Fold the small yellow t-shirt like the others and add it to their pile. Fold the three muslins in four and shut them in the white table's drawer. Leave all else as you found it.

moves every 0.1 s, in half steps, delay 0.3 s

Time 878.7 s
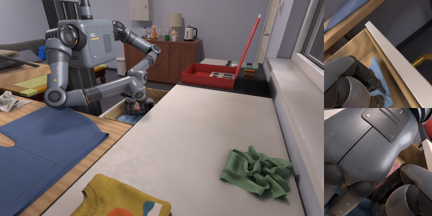C528 R482629472500600500541500591000t518548619i525560624m506556624r487553621e390582425 L461629479500600500541500591000t517453620i525438625m506440623r487444621e490561585

R505500509499498498500 L503498510497498499500
R504498511 L504498511
R504498511 L504498511500500500500
R504500511 L503498510
R503500510 L505498509
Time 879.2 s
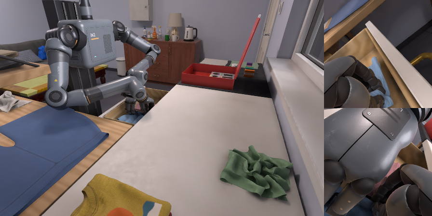C528 R483629474500600500540500592000t518548619i525560624m506556624r487553621e391582425 L461629481500600499540501592000t517453620i525438625m506440623r487444621e490561588

R505498509 L505498509
R504498511 L503498510
R504498511 L503500510
R502498508 L502500508
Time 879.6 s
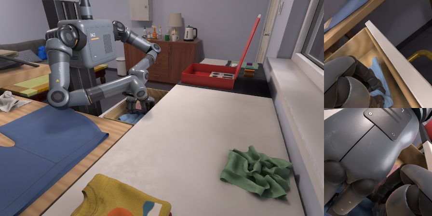C528 R484628476501600500540500592000t518548619i525560624m506556624r487553621e392583426 L463629483500600500540500592000t517453620i525438625m506440623r487444621e490559590

hold
R500500500
hold
Lt504478488i498521492m500508497
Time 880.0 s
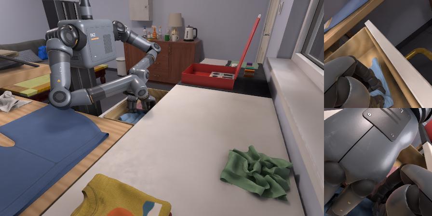C528 R484628477500600500540500592000t518548619i525560624m506556624r487553621e393583427 L463629485500600500540500592000t517453620i525438625m506440623r487444621e490559591

R501500502t503518491i499482493m500492496 Lt503481490i498519493m500507497
R502500503t501503499i499491497m500498499r500504501 L502500503t503482491i499518493
R503500505t499489504i500498500m500502501r499506500 Lt502487494i499515495m500506498r500499500
R503500505t499486504i500499500m500503501 L502500503t501500500i499508498m500502500r500497500
R502500503t499482503i500502500m500506500r500505500 L501500506t500513503i500501499m500499500r499494500
R500500504t500492501i500501500m500502500r500501500 L501498506t499513504i500501500m500499501r500496500
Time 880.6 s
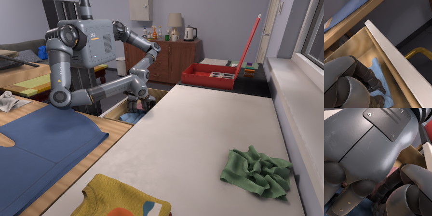C528 R485628478500600500540500592000t518546620i525560624m506556624r487557621e394583427 L463629485500600500540500592000t517453620i525439625m506440624r487444621e490558591

R501500506t500494500i500505500m500505500r500505500 L502498503t499517503i501495500m500495501r500495500
Rt500499500i500503500m500502500r500503500 L502500503t499507501i500497500m500498500r500499500
R502500503499500503500t500496500i501506500m500506500r499506500 L502500503t500506500i501494500m500495500r500495500
R503500505t500499500i500502500m500503500r500502500 L500500504t500499500i500499500m500499500r500499500
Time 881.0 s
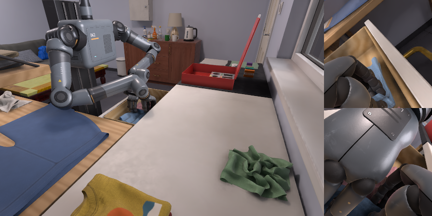C528 R485628479501600500540500592013t517531623i525561624m506561624r486561621e394583427 L464628486500600500540500592012t517467624i525439625m506439625r486438621e490558592

R501500506t500495500i500505500m500505500r500505500 L503500505t500504500i500495500m500495500r499494500
R500500504t500498500i500502500m500502500r500502500 L503500505t500501500i500499500m500499500r500498500
R501498506t500497500i500503500m500503500r500503500 L503498505t500504500i500496500m500496500r500496500
R504496507t500498500i500502500 L502496508t500501500i500499500m500499500r500499500
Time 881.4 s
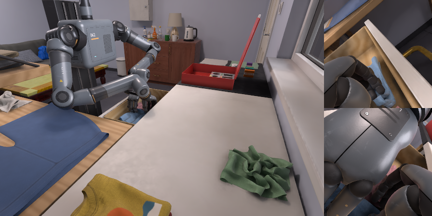C528 R486628480499600499540501592021t517528623i525566624m506566624r486566621e396584428 L464629487500600500540500592020t517471624i525435624m506435625r486435621e490557593

R505496509m500502500 L503496510t500503500i500498500m500498500r500498500
R503496510t500498500r500501500 L505496509t500501500
R502496508 L505496509t500502500i500498500m500498500
R502496508i500501500 L503494510m500499500r500499500
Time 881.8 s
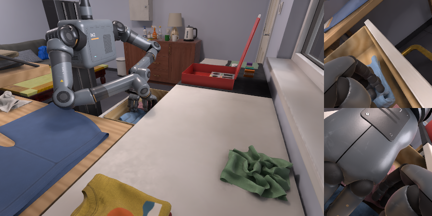C528 R486628481499600500540501592027t517525623i525569624m506569624r485569621e397584428 L465628489500600500540500592026t516474624i525432624m506432624r485432621e490556595

R503484505 L501482506
R501468502 L502468503
R500460500 L502460503
R500458500e503500498 L500458504
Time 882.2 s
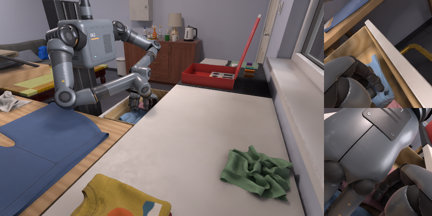C528 R487626483499600499540501592029t517524623i526569624m506569624r485570621e398584429 L466626490500600499540501592029t516476624i526430624m506431625r485430621e490554597

R502460499 L503454510
R501462497 L509450515
R502462496 L512450521
R501462495 L511448522
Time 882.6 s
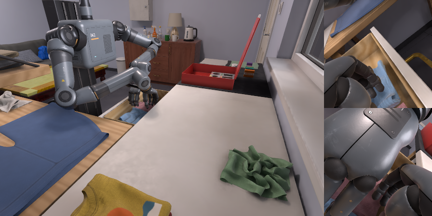C528 R487617483500600500540501592029t517524623i526570624m506569624r485570621e399583428 L466616491500600499540501592029t516476624i526430624m506431625r485430621e492549599

R500462496 L510448520e504450519
R502464496 L510450517503500501500
R502476496 L507466512
R500490500
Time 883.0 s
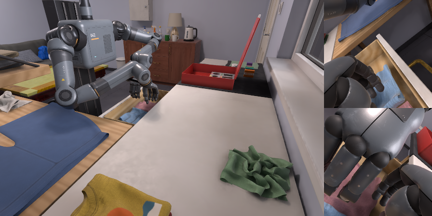C528 R487609482500600499540501592029t517524623i526570624m506569624r485570621e401581426 L469605496500600499540501592029t516476624i526430624m506431625r485430621e493539604

L501498502
hold
R499502498t500501500 L500500500
R492508484503500498500t500503500i500499500
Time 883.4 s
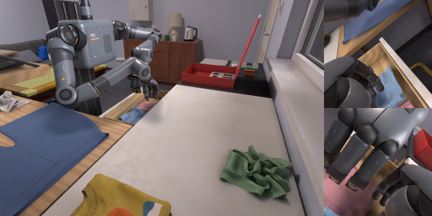C528 R487605482499600499540501592029t517524623i526570624m506569624r485570621e402581426 L470600498500600500540500592029t516476624i526430624m506431625r485430621e493535606

R482514462505502497500t500501500i500500501r500499500
R476518452506502499500t500502500i500499500
R475518450506500499500t501509498i500495499m500497499r500498500
R476518452507500496500t500499500i500499499m500501500
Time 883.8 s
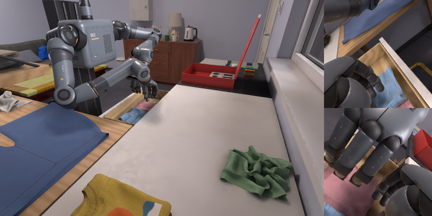C528 R486607478501600501540498591027t517526623i526569625m506569624r485569621e398581424 L470600498500600500540500592029t516476624i526430624m506431625r485430621e493535606

R476518452505500497500t500505499i500496499m500499500r500498500
R476518452506500499500t500496501i500502501m500501501r500499500
R476520452506500499500t500501500i500501500r500498500e458496497
R475520450505500497500t501511497i500495499m500496499e460498499
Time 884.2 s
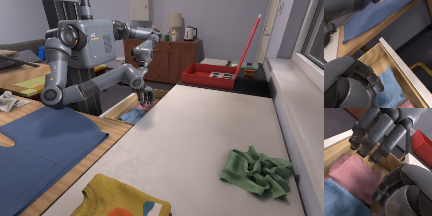C528 R480611467503600506540493591022t517529623i525567624m506569624r486567621e387579421 L470600498500600500540500592029t516476624i526430624m506431625r485430621e493535606

R476520452505500497500t500500501i500498500m500497500e461494498
R481528460506500499500t500507498i500496499m500497499
R486540469504500500500t499493502i500503501m500500501
R489548474504500500500i500501501
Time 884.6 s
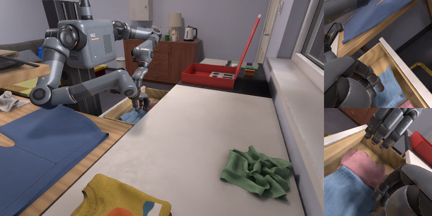C528 R475615457505599511540488591014t518535622i525564624m506566624r486566621e377578421 L470600498500600500540500592029t516476624i526430624m506431625r485430621e493535606

R488546477i500502501
R491530485502500499500
hold
hold
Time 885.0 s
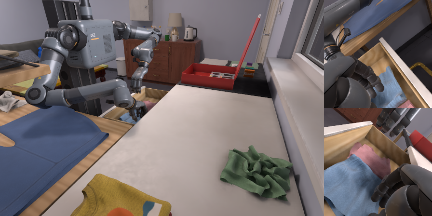C528 R472624451506599515540484590021t517529623i525565625m506566625r486565621e374578422 L470600498500600500540500592029t516476624i526430624m506431625r485430621e493535606

R502500499
hold
hold
hold
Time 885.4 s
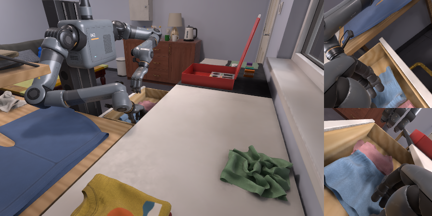C528 R471626450506599515540484590021t516528624i525566625m506566625r486565621e373578422 L470600498500600500540500592029t516476624i526430624m506431625r485430621e493535606

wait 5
R500506500
R500510500
R498512501
R499512503
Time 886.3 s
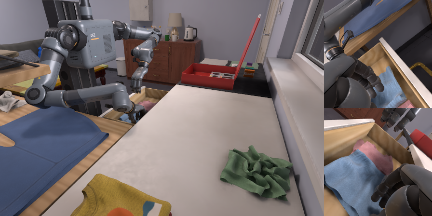C528 R471627450506599515540484590021t516528624i525566625m506566625r486565621e374579422 L470600498500600500540500592029t516476624i526430624m506431625r485430621e493535606

R501510502
R500508500
hold
R500500500
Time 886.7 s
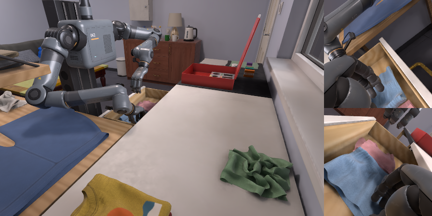C528 R471629450506599515540484590021t516528624i525566625m506566625r486565621e374579423 L470600498500600500540500592029t516476624i526430624m506431625r485430621e493535606

R500500500
hold
Rt501500500
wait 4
R500502500
hold
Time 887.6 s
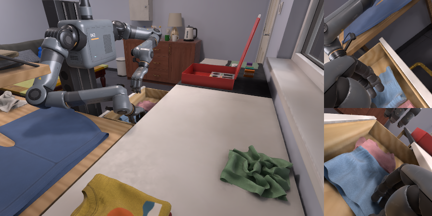C528 R471629450506599515540484590021t517528623i525566625m506566625r486565621e374579423 L470600498500600500540500592029t516476624i526430624m506431625r485430621e493535606

hold
R498504501t500499500
hold
R500502500
R500502500500500500500
Rt500499501
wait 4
R502502503
R504502507
R503502510500500500500t499499500
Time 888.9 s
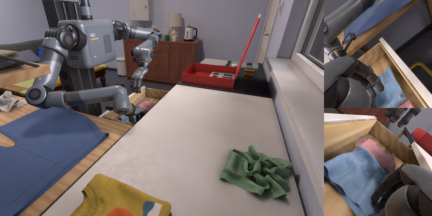C528 R471629450506599514540484590021t517529624i525566625m506566625r486565621e374579423 L470600498500600500540500592029t516476624i526430624m506431625r485430621e493535606

R503502510
R505502509
R506502510
R506500510
